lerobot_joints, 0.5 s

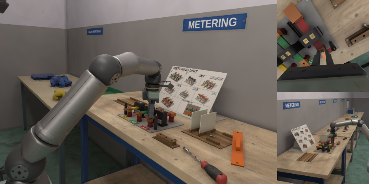R joints 28 36 58 78 -30 82 -123, 593 67 66, 0 0 -100, -49 -87 0, 17. Torso joints 362. Base. Camera -48 -696 385, 58 79 -21, 81 -59 4
{"j1.pos": 28.5, "j2.pos": 36.2, "j3.pos": 57.8, "j4.pos": 78.0, "j5.pos": -30.3, "j6.pos": 82.1, "j7.pos": -122.6, "grip.pos": 15, "t1.pos": 362.1, "forward.pos": 0.0, "left.pos": 0.0, "turn_left.pos": 0.0}

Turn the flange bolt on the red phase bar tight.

{"j1.pos": 28.4, "j2.pos": 36.2, "j3.pos": 57.7, "j4.pos": 78.0, "j5.pos": -30.2, "j6.pos": 82.1, "j7.pos": -122.5, "grip.pos": 0, "t1.pos": 362.1, "forward.pos": 0.0, "left.pos": 0.0, "turn_left.pos": 0.0}
